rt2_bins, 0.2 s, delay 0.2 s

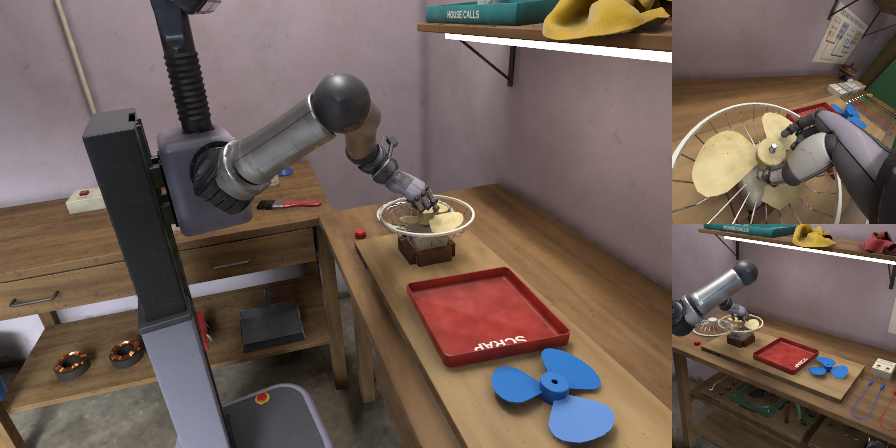R 496 -166 151, 45 16 -88, 33 -94 0, 35, tips 13 7 105, 12 72 106, 5 37 62, -8 34 55. Camera -14 -981 588, 30 85 -44, 92 -38 -9

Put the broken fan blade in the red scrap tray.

0 128 128 127 128 128 128 146 128 130 128 128 127 128 128 128 128 128 128 128
